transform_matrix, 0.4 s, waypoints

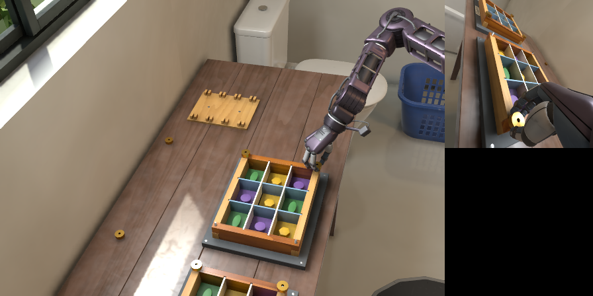R 442 -67 76, 0 1 -100, 72 70 1, 15, tips 7 26 104, 21 51 104, 3 56 106, -8 36 47, -18 36 43. Base. Camera 308 958 1076, 28 -69 -67, -95 -31 -7
matrix: -0.698 0.717 -0.004 0.442 0.716 0.698 0.011 -0.067 0.010 0.005 -1.000 0.076; gripper: 0.015; thumb: 0.007 0.026 0.104; index: 0.021 0.051 0.104; middle: 0.003 0.056 0.106; ring: -0.008 0.036 0.047; little: -0.018 0.036 0.043
base: 0.000 0.000 0.000

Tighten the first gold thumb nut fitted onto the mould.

matrix: -0.676 0.737 0.000 0.445 0.737 0.676 0.007 -0.068 0.006 0.005 -1.000 0.077; gripper: 0.001; thumb: 0.025 0.054 0.092; index: 0.018 0.040 0.100; middle: 0.004 0.037 0.098; ring: -0.008 0.035 0.047
